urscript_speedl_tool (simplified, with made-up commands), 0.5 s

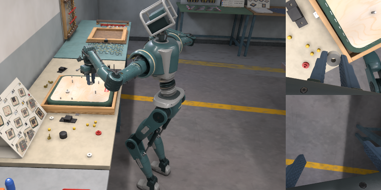R 143 844 2263, 0 100 0, -97 0 -26, 110. L -292 791 1512, 0 100 0, 71 0 71, 23. Base. Camera 1030, 2 50 87, 100 -4 0

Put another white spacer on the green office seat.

right: speedl(in_tool([0.000, 0.000, 0.000, 0.00, 0.00, 0.00]), a=5)
right: rq_move(0)
left: speedl(in_tool([0.137, 0.121, -0.041, 0.00, 0.00, 0.02]), a=5)
left: rq_move(211)
set_base([0.000, 0.000, 0.000])
